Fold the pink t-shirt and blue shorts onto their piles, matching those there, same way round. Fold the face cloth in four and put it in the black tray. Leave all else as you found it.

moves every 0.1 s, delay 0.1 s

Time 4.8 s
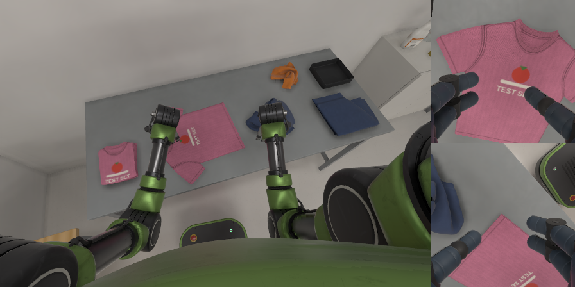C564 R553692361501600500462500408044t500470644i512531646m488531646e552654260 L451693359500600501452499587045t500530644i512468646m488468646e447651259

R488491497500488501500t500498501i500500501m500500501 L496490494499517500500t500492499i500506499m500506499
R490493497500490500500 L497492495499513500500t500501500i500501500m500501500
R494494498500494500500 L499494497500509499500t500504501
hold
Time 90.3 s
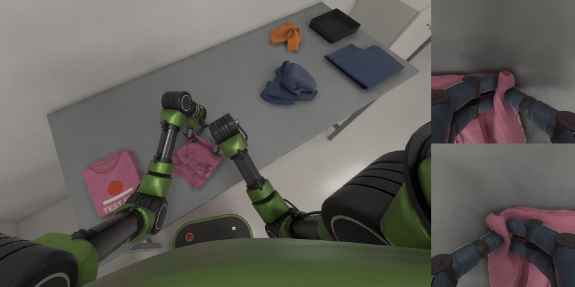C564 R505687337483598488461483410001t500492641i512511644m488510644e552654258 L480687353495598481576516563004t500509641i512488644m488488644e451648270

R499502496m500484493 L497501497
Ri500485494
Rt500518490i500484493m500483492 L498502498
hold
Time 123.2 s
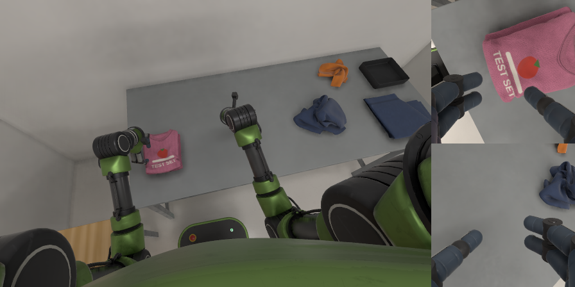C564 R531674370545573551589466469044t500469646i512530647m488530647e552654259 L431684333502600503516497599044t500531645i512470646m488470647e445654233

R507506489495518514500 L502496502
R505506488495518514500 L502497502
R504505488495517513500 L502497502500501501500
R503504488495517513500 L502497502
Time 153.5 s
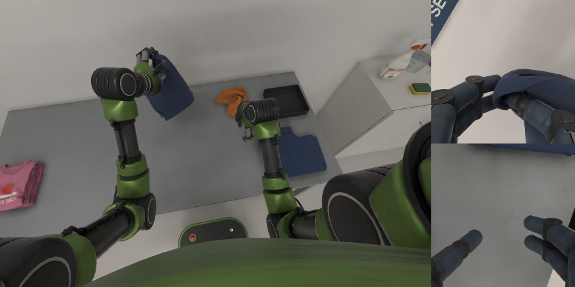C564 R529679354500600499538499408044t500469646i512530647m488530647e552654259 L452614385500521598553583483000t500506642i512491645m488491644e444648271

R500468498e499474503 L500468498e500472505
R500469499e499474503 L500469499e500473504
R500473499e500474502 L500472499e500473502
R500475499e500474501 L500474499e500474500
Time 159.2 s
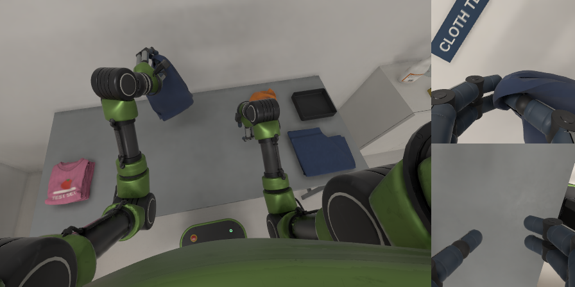C564 R529679354500600499538499408044t500469646i512530647m488530647e552654259 L452614385500521598553583483000t500506642i512491645m488491644e444648271

hold
hold
hold
hold
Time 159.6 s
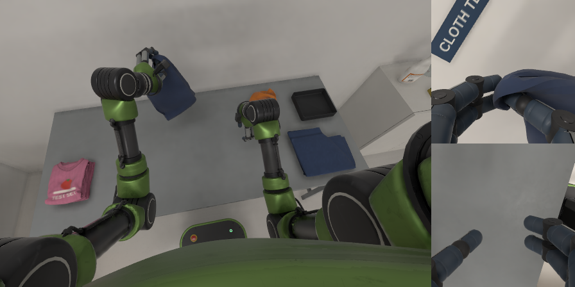C564 R529679354500600499538499408044t500469646i512530647m488530647e552654259 L452614385500521598553583483000t500506642i512491645m488491644e444648271

hold
hold
hold
hold
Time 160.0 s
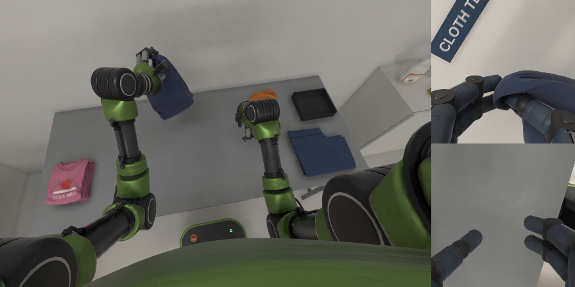C564 R529679354500600499538499408044t500469646i512530647m488530647e552654259 L452614385500521598553583483000t500506642i512491645m488491644e444648271

hold
hold
hold
hold
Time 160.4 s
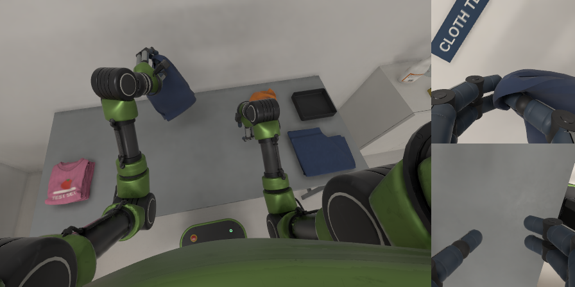C564 R529679354500600499538499408044t500469646i512530647m488530647e552654259 L452614385500521598553583483000t500506642i512491645m488491644e444648271

hold
hold
hold
hold
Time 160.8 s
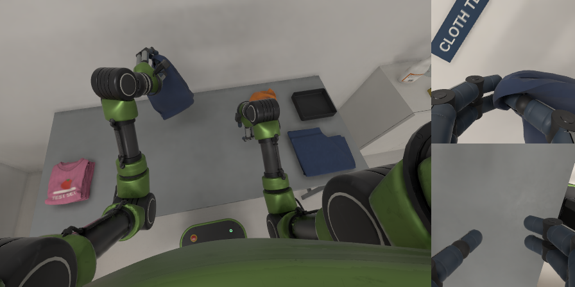C564 R529679354500600499538499408044t500469646i512530647m488530647e552654259 L452614385500521598553583483000t500506642i512491645m488491644e444648271

hold
hold
hold
hold
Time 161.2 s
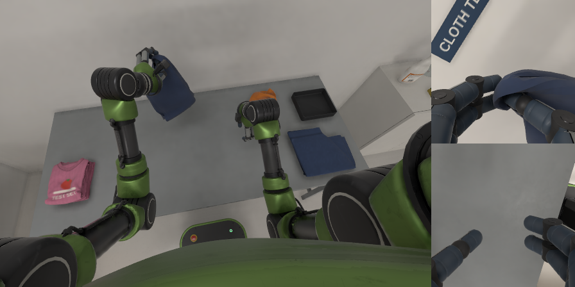C564 R529679354500600499538499408044t500469646i512530647m488530647e552654259 L452614385500521598553583483000t500506642i512491645m488491644e444648271

hold
hold
hold
hold
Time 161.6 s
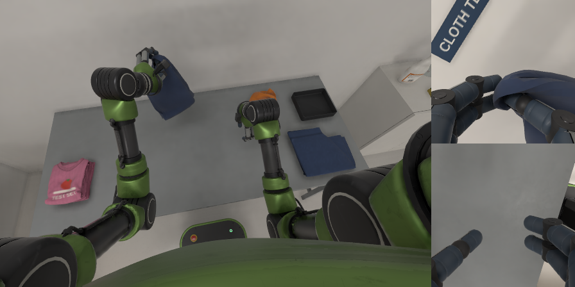C564 R529679354500600499538499408044t500469646i512530647m488530647e552654259 L452614385500521598553583483000t500506642i512491645m488491644e444648271

hold
hold
hold
hold
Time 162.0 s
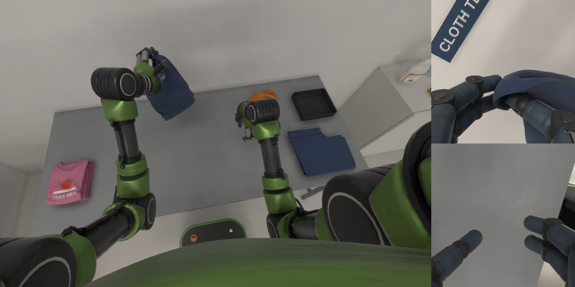C564 R529679354500600499538499408044t500469646i512530647m488530647e552654259 L452614385500521598553583483000t500506642i512491645m488491644e444648271

hold
hold
hold
hold
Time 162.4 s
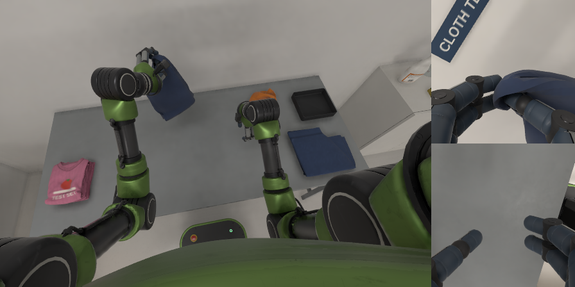C564 R529679354500600499538499408044t500469646i512530647m488530647e552654259 L452614385500521598553583483000t500506642i512491645m488491644e444648271

hold
hold
hold
hold
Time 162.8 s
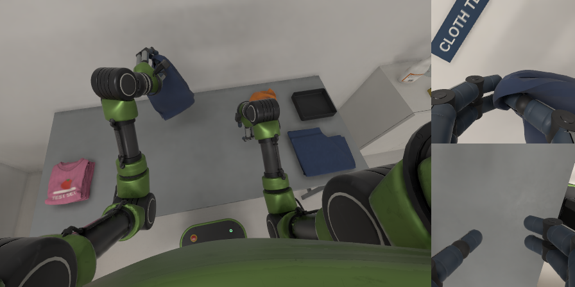C564 R529679354500600499538499408044t500469646i512530647m488530647e552654259 L452614385500521598553583483000t500506642i512491645m488491644e444648271

hold
hold
hold
hold
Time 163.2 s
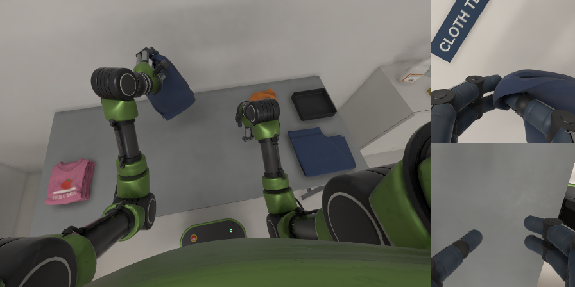C564 R529679354500600499538499408044t500469646i512530647m488530647e552654259 L452614385500521598553583483000t500506642i512491645m488491644e444648271

hold
hold
hold
hold
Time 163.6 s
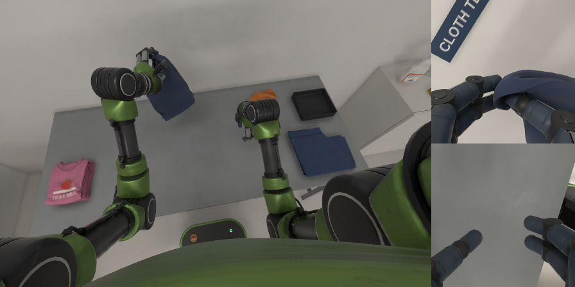C564 R529679354500600499538499408044t500469646i512530647m488530647e552654259 L452614385500521598553583483000t500506642i512491645m488491644e444648271

hold
hold
hold
hold
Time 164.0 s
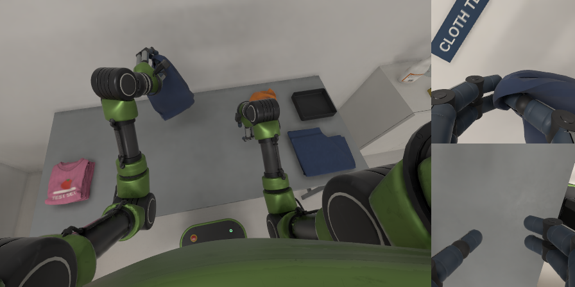C564 R529679354500600499538499408044t500469646i512530647m488530647e552654259 L452614385500521598553583483000t500506642i512491645m488491644e444648271

hold
hold
hold
hold
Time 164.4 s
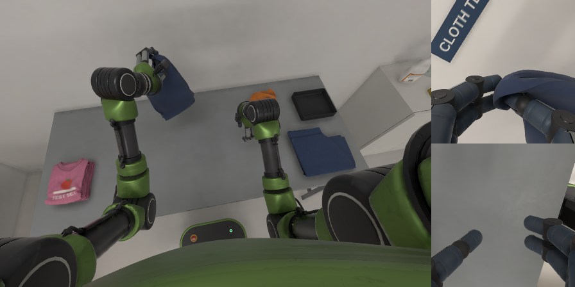C564 R529679354500600499538499408044t500469646i512530647m488530647e552654259 L452614385500521598553583483000t500506642i512491645m488491644e444648271

hold
hold
hold
hold
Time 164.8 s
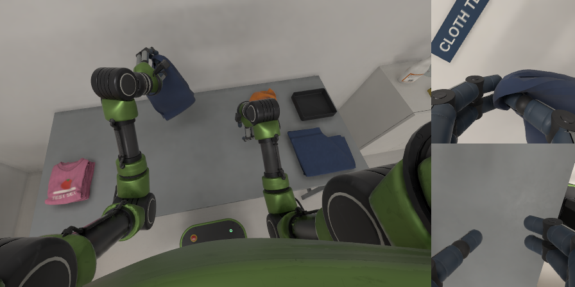C564 R529679354500600499538499408044t500469646i512530647m488530647e552654259 L452614385500521598553583483000t500506642i512491645m488491644e444648271

hold
hold
hold
hold
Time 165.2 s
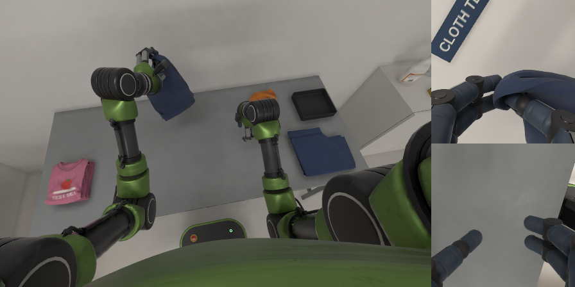C564 R529679354500600499538499408044t500469646i512530647m488530647e552654259 L452614385500521598553583483000t500506642i512491645m488491644e444648271

hold
hold
hold
R499499499502499500500t500499500m500501500 L500498498
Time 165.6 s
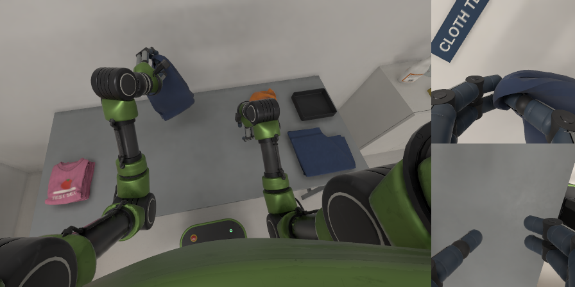C564 R529679354500600499538499408044t500469646i512530647m488530647e552654259 L452614385500521598553583483000t500506642i512491645m488491644e444648271

R497498499504497500500i500501500 L500497497501500500500
R495498499506494499500 L501495496
R493497499509492499500t500499500i500502500m500501500 L501494496502500500500
R492497498511491499500t500499500m500501500 L501493495502500500500
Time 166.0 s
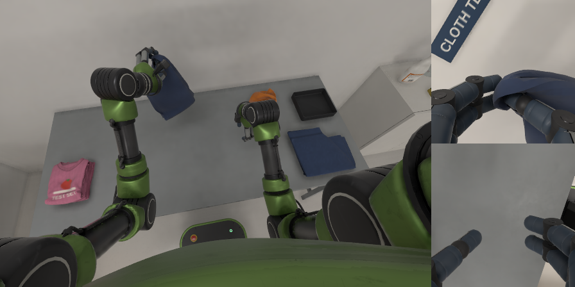C564 R529679355501600503541502409045t500468646i512531647m488531647e552654257 L452614384499520598553583483000t500506642i512491645m488491644e444648270

R491496499513489499500t500498500m500502500 L500492495503500500500
R491496499513488499500 L500492495503500500500
R491496499514488499500i500501500 L500492495503500500500
R491496499515488499500t500499500m500501500 L501493495
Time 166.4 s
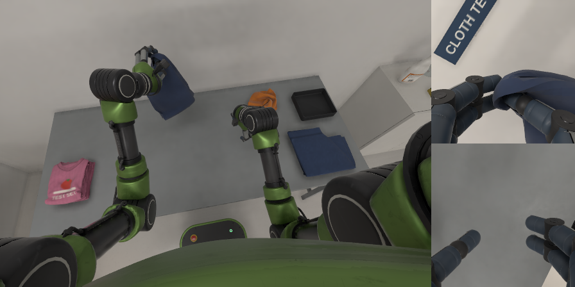C564 R526677355501599517552514416048t500467646i512532647m488532647e554654251 L452611384499517598553583486000t500506642i512491645m488491644e444648270

R491497499515487498500t500499500i500502500m500502500 L501492495502500500500
R491497499516486498500t500499500 L501492495503500500500
R491497499516486499500t500498500i500502500 L501492495503500500500
R491496499516486499500 L501492495503500500500
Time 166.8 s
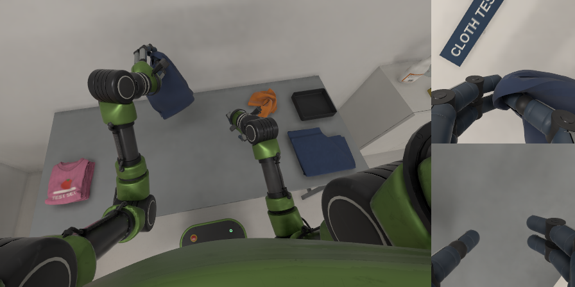C564 R522676356499594534565526428051t500466646i512533647m488534647e556653244 L453609382499515599553584488000t500506642i512491645m488491644e444648269

R491497499516485499500m500501500 L500492495503500500500
R491497499517485498500i500501500 L500492495
R491498499518485498500t500499500i500502500m500502500 L500492495503500500500
R491497499518485499500 L501492495
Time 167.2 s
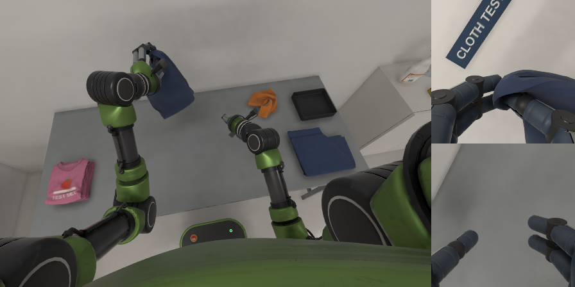C564 R519675356493586551576537447053t500464646i512534647m488534646e558652237 L453607381499512599553584490000t500506642i512491645m488491644e444648269

R491497500518485499500t500498500 L501492495503500500500
R492497500518484499500m500501500 L501492495503500500500
R492497500518484498500i500501500m500501500 L500492495503500500500
R492497500518484498500 L500492495503500500500
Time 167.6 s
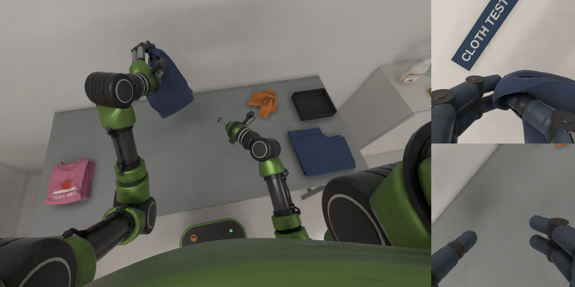C564 R516674357484574566585544470056t500463646i512536647m488536646e558650231 L453604380499509600554584493000t500506642i512491645m488491644e444649268

R491497500519484498500t500499500i500502500m500502500 L500492495
R491497500519484498500 L501492495503500500500
R491497500519484498500t500498500m500502500 L501492495
R492497501518484499500i500501500 L501492495503501500500
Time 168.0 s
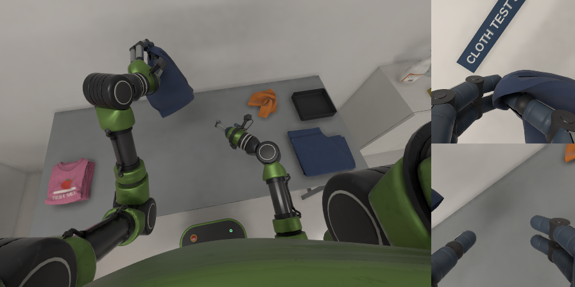C564 R512673358471557577589545500058t500462646i512537647m488537646e556650229 L453602379499506600554584496000t500506642i512491645m488491644e444649268

R492497501518484499500i500502500 L501492495
R492497501518484498500t500499500m500501500 L500492495503500500500
R491497501518484498500t500499500m500502500 L500492495503500500500
R491497501517485498500t500499500 L500492495503500500500
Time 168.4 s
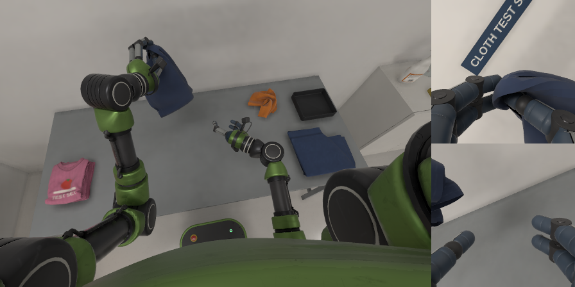C564 R509672358459543580588542523061t500460646i512539647m488538646e554650231 L453599378500504600554584497000t500506642i512491645m488491644e444649267

R492497501517485498500t500498500i500501500 L501492494503500500500
R492497501516485498500 L501492494503500500500
R492497501516485499500i500502500m500501500 L501492495
R491497501515486499500 L501492495503500500500
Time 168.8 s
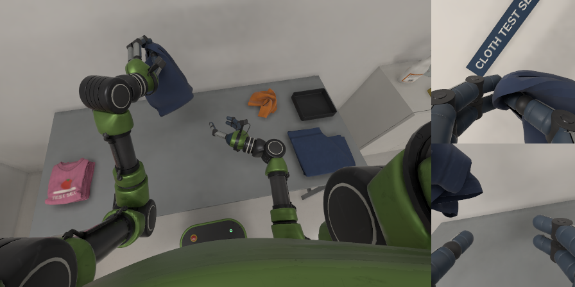C564 R506671359445528579583532546064t500459646i512539647m488540646e553652237 L453597376500500600554584500000t500506642i512491645m488491644e444649266

R491497502515486499500t500499500i500502500m500502500 L501492495
R491497502515487498500 L500493495503500500500
R492497502515487498500t500498500m500502500 L500492495503500500500
R491497501514488498500i500501500 L500492495503500500500
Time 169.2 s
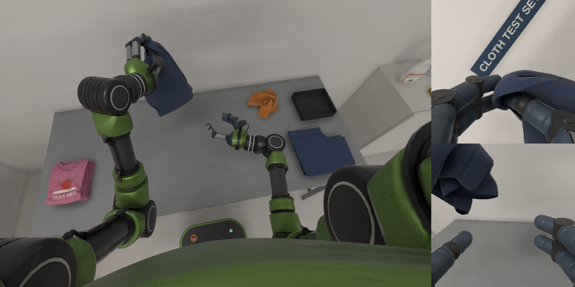C564 R502670360433515572574521564066t500458645i512541647m488541646e552653245 L453595375500498600554584502000t500506642i512491645m488491644e444649266

R491497501513488499500i500501500 L501491495503500500500
R491497501512489499500m500501500 L501492495
R492497501511490499500i500501500 L500493495502500500500
R494497501509492499500 L500494496502500500500
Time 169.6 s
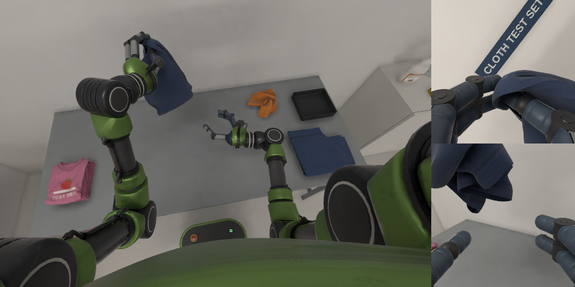C564 R499669360423505564564508576068t500457645i512542647m488542646e552654253 L454592374500495600553584505000t500506642i512491645m488491644e444649266

R496498500507494499500
R497498500 L500497497
hold
hold
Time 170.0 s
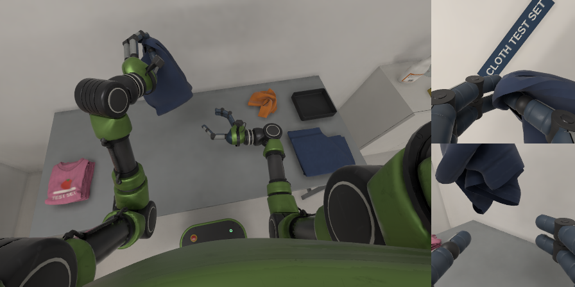C564 R497668361418500558558500582069t500457645i512542647m488542646e552654257 L454591373500493600553584506000t500506642i512491645m488491644e444649265

hold
hold
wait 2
R500503498503501499500
R500507498506502497500t500501500i500499500m500499500
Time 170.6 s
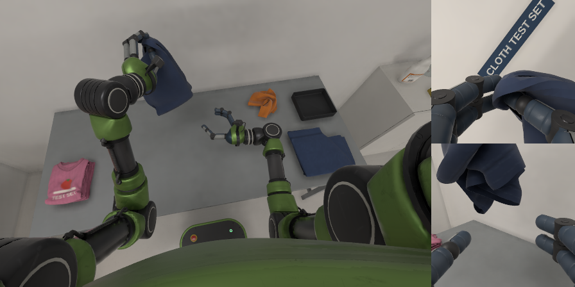C564 R497668361418500558558500582069t500457645i512542647m488542646e552654258 L454591373500493600553584506000t500506642i512491645m488491644e444649265

R498512498510504496500
R497514499514506495500
R495516500517508494500t500504500i500497500m500496500
R494517501518509493500t500503500m500497500
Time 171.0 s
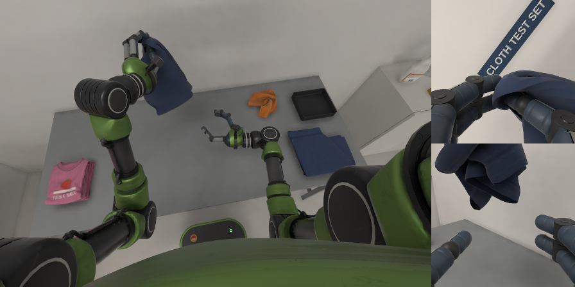C564 R497672361421496561561487578067t500457646i512542647m488542646e552654256 L454591373500493600553584506000t500506642i512491645m488491644e444649265

R492516501518509493500t500506500i500495500m500495500
R491515502518510494500t500501500i500498500m500498500
R489513503517510494500t500504500i500497500m500497500
R489510504517510495500t500501500i500499500m500499500
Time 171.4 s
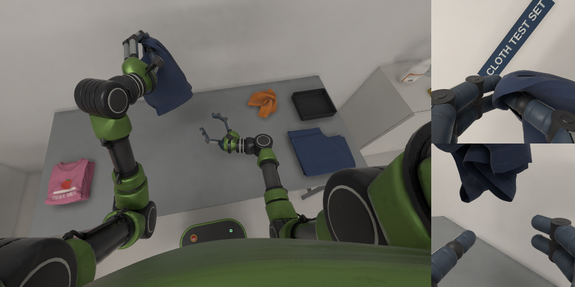C564 R494678362428488568568466565059t500462646i512538647m488538646e553654253 L454591373500493600553584506000t500506642i512491645m488491644e444649266

R488508505516509495500t500500499
R487507505515509495500t500501500
R486505506514509495500t500500501i500499500m500499500
R486504507513509495500t500500501m500500501
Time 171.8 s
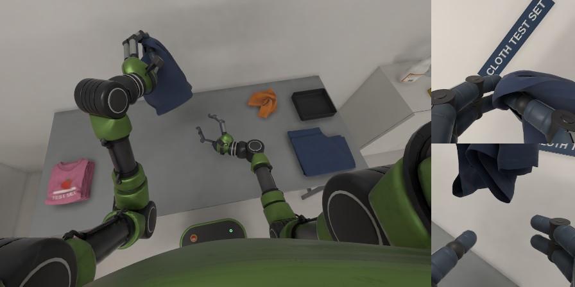C564 R489681365436477573572449548057t500463646i512537647m488537646e553654253 L454591373500493600553584506000t500506642i512491645m488491644e444649266

R485502507513509495500t500504500i500497500m500497500
R484500508512509496500t500502500m500498500
R482497510511509496500t500505499i500497500m500497500
R480494512510508497500t500501500i500499500m500499500
